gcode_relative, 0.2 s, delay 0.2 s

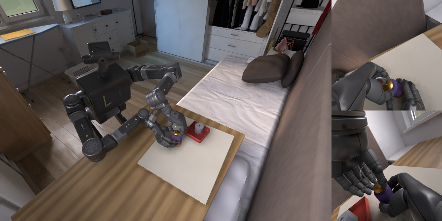R 624 58 58, 69 60 -41, 68 -73 6, 41, tips 15 19 124, 21 75 126, 4 75 125, -12 74 122, -27 71 109. L 627 58 105, 0 0 -100, -88 -48 0, 26, tips 15 -25 125, 21 -66 125, 4 -65 125, -12 -60 122, -28 -62 109. Base. Camera 995 -364 779, -53 51 -68, 72 70 -4

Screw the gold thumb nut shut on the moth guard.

T1 G91 G1 X0.2 Y0.1 Z-1.5 A0.0 B0.0 C0.0 S26.2
T2 G91 G1 X-1.0 Y0.4 Z-0.6 A0.1 B0.0 C-22.6 S10.3
T2 M100 (thumb) 0.7 -6.0 -2.0
T2 M100 (index) -0.2 2.5 -0.8
T2 M100 (middle) -0.5 1.0 -0.1
